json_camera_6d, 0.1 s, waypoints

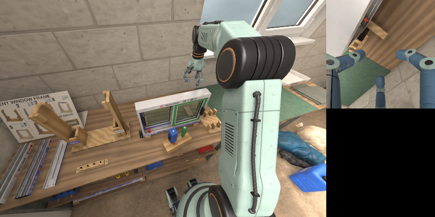R 191 -179 685, 7 61 79, -41 -70 58, 63, tips 0 -40 147, 34 20 147, -35 20 147. Base. Camera 1509, 0 -66 -75
{"arm": {"position": [0.191, -0.179, 0.685], "rotation": [-0.910, 0.362, -0.201, -0.408, -0.703, 0.582], "gripper": 0.063, "thumb": [0.000, -0.040, 0.147], "index": [0.034, 0.020, 0.147], "middle": [-0.035, 0.020, 0.147]}, "base": [0.000, 0.000, 0.000]}

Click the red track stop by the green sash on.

{"arm": {"position": [0.202, -0.184, 0.615], "rotation": [-0.920, 0.348, -0.180, -0.391, -0.782, 0.485], "gripper": 0.063, "thumb": [0.000, -0.040, 0.147], "index": [0.034, 0.020, 0.147], "middle": [-0.035, 0.020, 0.147]}, "base": [0.001, -0.001, 0.000]}
